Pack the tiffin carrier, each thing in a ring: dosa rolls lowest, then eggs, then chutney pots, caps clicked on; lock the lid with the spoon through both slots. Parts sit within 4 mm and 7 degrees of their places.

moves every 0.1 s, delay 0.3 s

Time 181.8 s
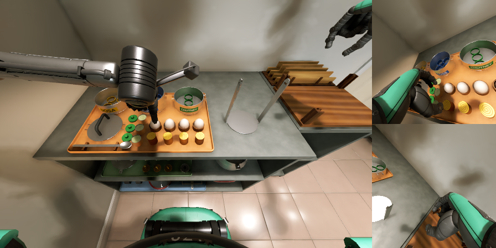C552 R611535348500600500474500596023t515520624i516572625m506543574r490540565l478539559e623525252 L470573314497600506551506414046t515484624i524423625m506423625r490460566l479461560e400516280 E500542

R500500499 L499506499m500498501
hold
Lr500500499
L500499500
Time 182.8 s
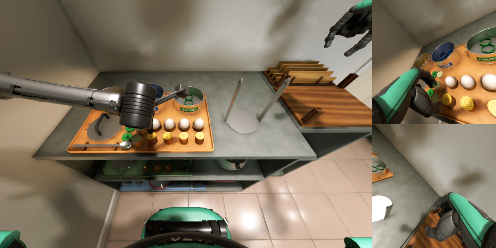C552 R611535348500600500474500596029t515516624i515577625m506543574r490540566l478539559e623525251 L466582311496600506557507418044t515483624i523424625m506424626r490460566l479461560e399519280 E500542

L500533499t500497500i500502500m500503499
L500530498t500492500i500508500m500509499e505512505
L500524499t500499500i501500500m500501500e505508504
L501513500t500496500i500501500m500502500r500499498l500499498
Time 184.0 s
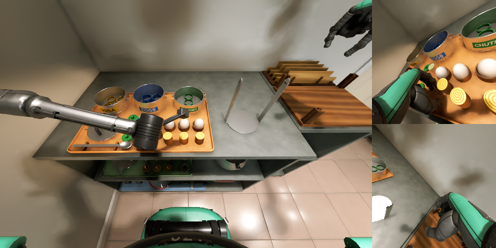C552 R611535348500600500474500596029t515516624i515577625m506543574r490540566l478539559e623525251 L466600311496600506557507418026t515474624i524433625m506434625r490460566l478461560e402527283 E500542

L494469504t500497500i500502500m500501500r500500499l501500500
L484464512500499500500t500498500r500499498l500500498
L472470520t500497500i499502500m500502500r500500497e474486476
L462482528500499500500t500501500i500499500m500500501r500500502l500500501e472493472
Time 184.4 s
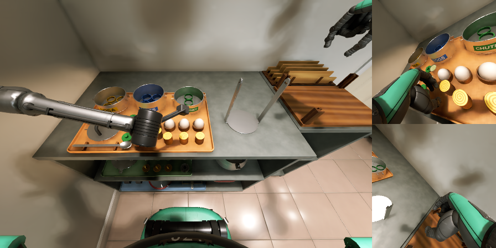C552 R611535348500600500474500596029t515516624i515577625m506543574r490540566l478539559e623525251 L466595311496600506557507418023t515472624i524434625m506434625r490460565l479461559e401526282 E500542

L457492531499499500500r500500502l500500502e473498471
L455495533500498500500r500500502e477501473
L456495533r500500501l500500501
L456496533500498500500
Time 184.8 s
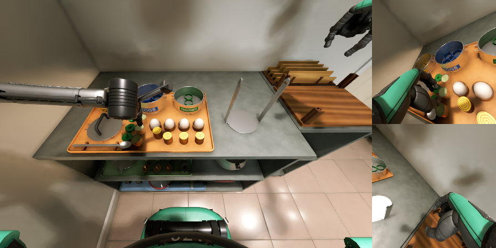C552 R611535348500600500474500596029t515516624i515577625m506543574r490540566l478539559e622525251 L456585318496600506558507419019t515470624i523436625m506436625r490460563l479461557e392521273 E500542

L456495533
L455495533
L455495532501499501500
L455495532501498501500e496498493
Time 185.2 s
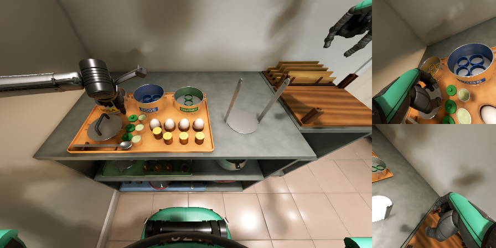C552 R611535348500600500474500596029t515516624i515577625m506543574r490540566l478539559e623525251 L436583333496600505561506421022t515471624i524435625m506435626r490460566l478461559e384522264 E500542

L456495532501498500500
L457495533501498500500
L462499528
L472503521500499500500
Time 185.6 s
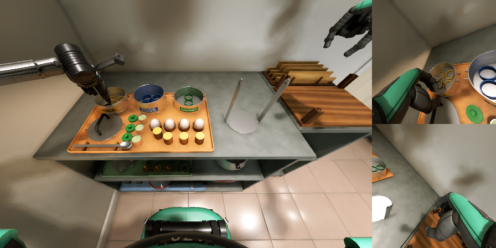C552 R611535348500600500474500596029t515516624i515577625m506543574r490540566l478539559e623525251 L417581347496600505562506422022t515471624i524435625m506435626r490460566l478461559e381523259 E500542

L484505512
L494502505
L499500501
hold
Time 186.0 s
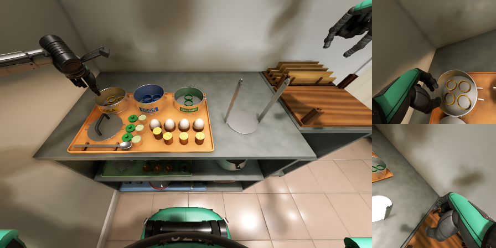C552 R611536348500600500474500596029t515516624i515577625m506543574r490540566l478539559e623525251 L403582357496600504563506423022t515471624i524435625m506435626r490460566l478461559e381523259 E500542

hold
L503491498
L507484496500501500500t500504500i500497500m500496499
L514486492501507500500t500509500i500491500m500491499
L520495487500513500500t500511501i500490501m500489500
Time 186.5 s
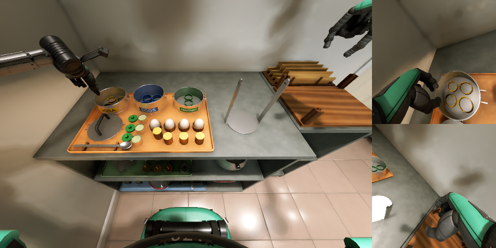C552 R611536348500600500474500596029t515516624i515577625m506543574r490540566l478539559e623525251 L402582358496600505563506423022t515471624i524435625m506435626r490460566l478461559e381524260 E500542

L526502483500518500500t500508500i500493500
L531504481500519500500t500504500i500497500
L533505479500520500500e494501488
L534504479500520500500
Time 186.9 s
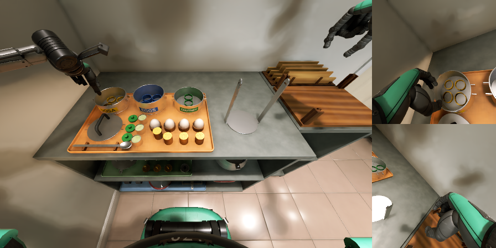C552 R611536348500600500474500596029t515516624i515577625m506543574r490540566l478539559e622525251 L409578354497600506554506416040t515481624i524426626m506425625r490460566l478461559e380523257 E500542

L534504479500520500500
L534504480500520500500
L533505479500520500500
L533505479500520500500
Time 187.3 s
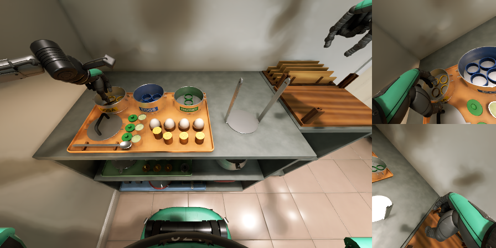C552 R611535348500600500474500596029t515516624i515577625m506543574r490540566l478539559e623525251 L421579347498600507531507405044t515483624i524424625m506423625r490460566l478461559e377524252 E500542

L534505479500520499500
L534505480499520499500
L533505480499520500500
L534504479500520500500e501498502
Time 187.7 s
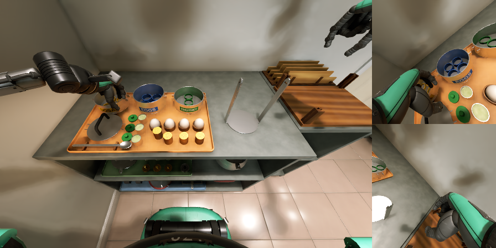C552 R611535348500600500474500596029t515516624i515577625m506543574r490540566l478539559e623525251 L436581337500600508500508400044t515483624i524424625m506423625r490460566l478461559e376526249 E500542

L534504479500520500500e502497504
L534504480500519500500e502498506
L534505479500519499500e504500508
L533504480500520499500e503498508
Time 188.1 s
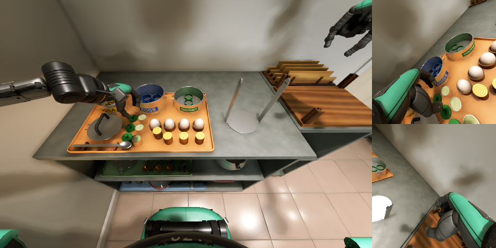C552 R611535348500600500474500596029t515516624i515577625m506543574r490540566l478539559e623525251 L450583329502600507472507404044t515483624i524424625m506423625r490460566l478461559e376526249 E500542

L529504482500519500500
L523505486500517500500
L517508490500511499500
L511513493
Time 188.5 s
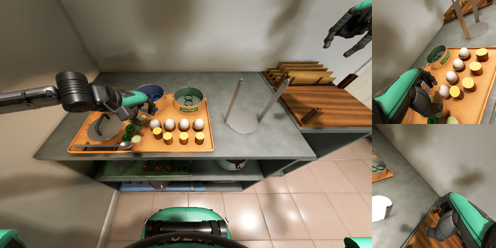C552 R611535348500600500474500596029t515516624i515577625m506543574r490540566l478539559e623525251 L464585321504600506447507416044t515483624i524424625m506423625r490460566l478461559e377525252 E500542

L506511496500501500500
hold
L500500500
hold
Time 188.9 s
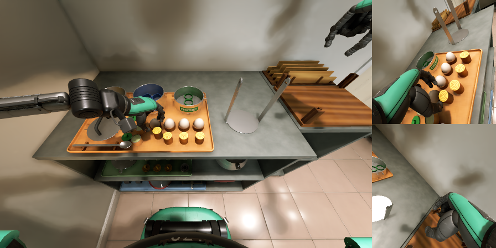C552 R611535348500600500474500596029t515516624i515577625m506543574r490540566l478539559e623525251 L470589317505600506436508423044t515483624i524424625m506423625r490460566l478461559e379525255 E500542

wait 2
L500510501
L499520501t500496500i500503500m500503500
L499525500t500491500i500508500m500509500
L500522500t500498500i500501500m500501500
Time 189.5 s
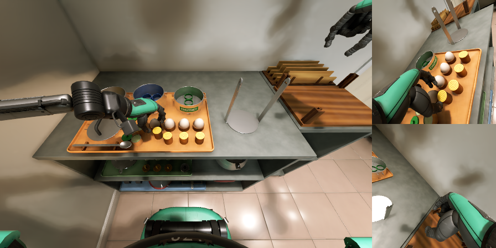C552 R611535348500600500474500596029t515516624i515577625m506543574r490540566l478539559e623525251 L471589317505600506436508423044t515483624i524424625m506423625r490460566l478461559e379526256 E500542

L500514500t500495499i500502499m500502499r500500498l501500499
Lt500497500i500504500m500504500r500500501l501500500
Li500504500m500505500r500500501
Lt500502500i500498500m500504500l500500501
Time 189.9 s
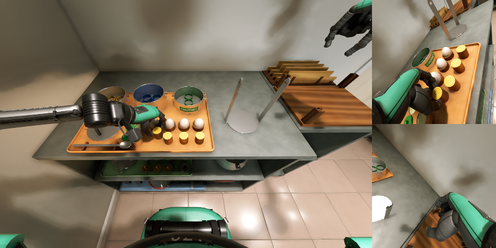C552 R611535348500600500474500596029t515516624i515577625m506543574r490540566l478539559e623525251 L470598317505600506436508423033t515477624i524429625m506429625r490460566l478461559e380529257 E500542

Lt500498500i500501500m500500499
Lt500495499m500501499r500500497l500500498
L500497500t500496500
L500486500i499503500m500502500r500500497l500500497
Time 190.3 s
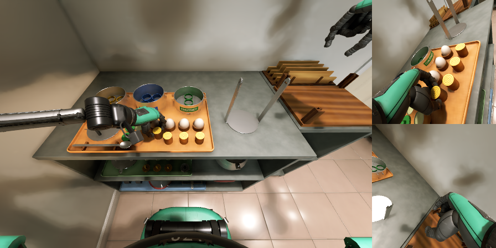C552 R611535348500600500474500596029t515516624i515577625m506543574r490540566l478539559e623525251 L470599317505600506436508423032t515477624i524429625m506432625r490460566l479461560e380529258 E500542

L499473500t500497500m500503500r500500497e497488494
L495463503t500496499i499503499r500499498l500499498
L490460506500499500500t501495499i500503499r500499498
L487470508499495500500
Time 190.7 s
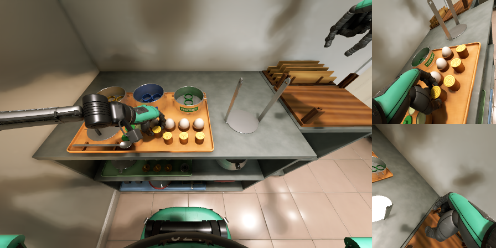C552 R611535348500600500474500596029t515516624i515577625m506543574r490540566l478539559e623525251 L470596317505600506436508423030t515476624i524430626m506432625r490460563l479461557e379529257 E500542

L484483509499489500500
L480493512500485500500
L475496515500482500500
L470498518500481500500
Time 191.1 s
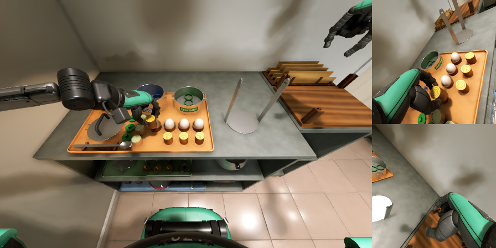C552 R611535348500600500474500596029t515516624i515577625m506543574r490540566l478539559e623525251 L466583320505600506440507420028t515475624i524431625m506433625r490459561l478460555e378524253 E500542

L468498519500480500500
L466499520500480500500
L466499520500480500500
L467499520500481500500e499497498
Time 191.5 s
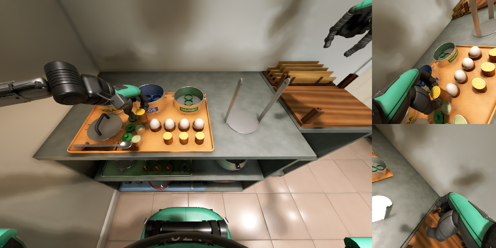C552 R611535348500600500474500596029t515516624i515577625m506543574r490540566l478539559e623525251 L456581326503600507462507408028t515475624i524431625m506433625r490459561l478460555e376525250 E500542

L467498520500481500500
L467497520500480501500
L467498520500480501500
L467498520500481500500t499496499m500502499
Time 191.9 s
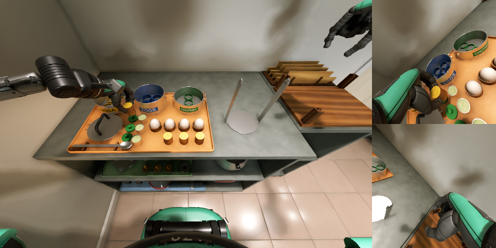C552 R611535348500600500474500596029t515516624i515577625m506543574r490540566l478539559e623525251 L442581334502600507488507401028t515475624i524431625m506433625r490459561l478460555e376526248 E500542

L467499520500481500500i500503500l500500499
L467498520500480500500
L467498520500480501500t500495499r500500499
L467498520500480501500e505494511
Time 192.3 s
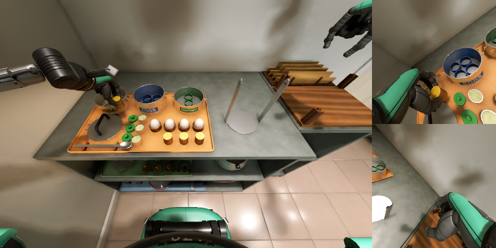C552 R611536348500600500474500596029t515516624i515577625m506543574r490540566l478539559e623525251 L428581343500600507516507402028t515474624i524431625m506433625r490459561l478460555e376525250 E500542

L467498520500481501500
L468498520501481500500
L470499518501482500500
L477502513500486500500
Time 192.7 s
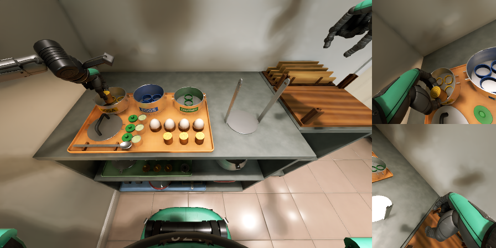C552 R611535348500600500474500596029t515516624i515577625m506543574r490540566l478539559e623525251 L414580351497600506543506410027t514474624i524432626m506433625r490459560l478460554e378524254 E500542

L486505509500492501500
L493506504500496501500
hold
hold
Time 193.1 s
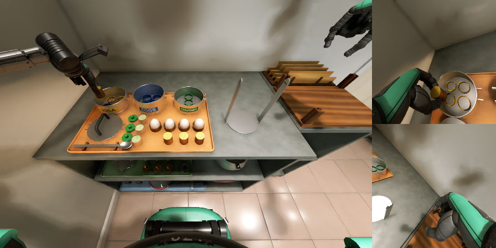C552 R611535348500600500474500596029t515516624i515577625m506543574r490540566l478539559e623525251 L404580357497600505562506422027t514474624i524432626m506433625r490459560l478460554e381523259 E500542

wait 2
L500509500
L500520500t502495499m500502500
L499529499e501506503
L499529500e502505504
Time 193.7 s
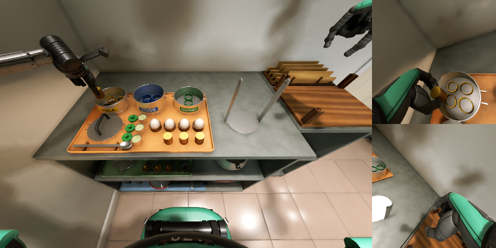C552 R611535348500600500474500596029t515516624i515577625m506543574r490540566l478539559e623525251 L402582358496600505563507423027t514474624i524432626m506433625r490459560l478460554e381523260 E500542

L500524499e501504502
L501516500t500497499
L500511500t500499500i500501500m500501500
L500509500t500501500i500499500m500499500
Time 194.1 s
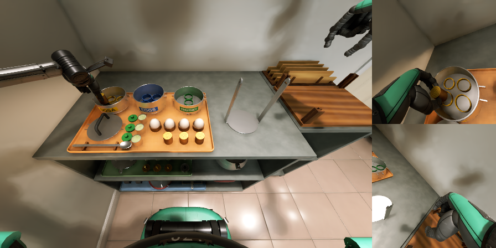C552 R611535348500600500474500596029t515516624i515577625m506543574r490540566l478539559e623525251 L402591358496600505563507423027t516474624i524432626m506433625r490459560l478460554e382525261 E500542

Lt500501500i500498500m500498500
L500502500t500502500i500498500m500497500
Lt500502500i500497500m500497500
Lt500505500i500494500m500494500r500500501l500500501
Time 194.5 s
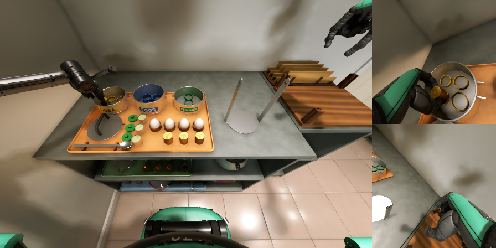C552 R611535348500600500474500596029t515516624i515577625m506543574r490540566l478539559e623525251 L402597358496600505563507423028t515475624i524432626m506433625r490459560l478460554e382527262 E500542

Lt500505500i500495500r500500502l500501502
Li500497500r500500503l501501503
L500497499t500501500r500500503l501501503
L501485499
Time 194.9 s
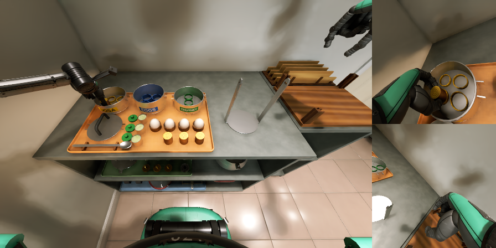C552 R611535348500600500474500596029t515516624i515577625m506543574r490540566l478539559e623525251 L402598358496600505563507423035t515478624i524428626m506429625r490459560l478460555e382527262 E500542

L502474498500501500500r500500502l500500502
L507472495500504500500r500500502
L514480491500507500500t500502501i500499500m500498500
L522489487500511500500
